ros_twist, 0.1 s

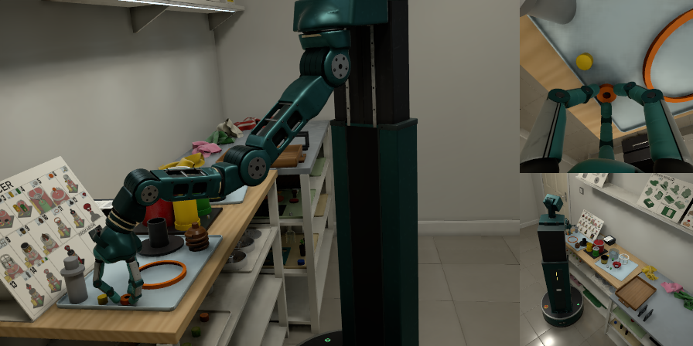R 681 -91 806, 0 0 -100, -91 42 0, 26, tips 0 -21 152, 19 11 152, -19 11 152. Base. Camera 1110 858 1320, -64 -72 -26, -72 68 -9

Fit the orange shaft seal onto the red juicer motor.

twist: {linear: {x: -0.024, y: -0.020, z: 0.196}, angular: {x: 0.00, y: 0.00, z: 0.00}}
gripper: {position: 0.012}
thumb: {thumb_x: 0.000, thumb_y: 0.000, thumb_z: 0.000}
index: {index_x: 0.000, index_y: 0.000, index_z: 0.000}
middle: {middle_x: 0.000, middle_y: 0.000, middle_z: 0.000}
cmd_vel: {linear: {x: 0.000, y: 0.000}, angular: {z: 0.00}}
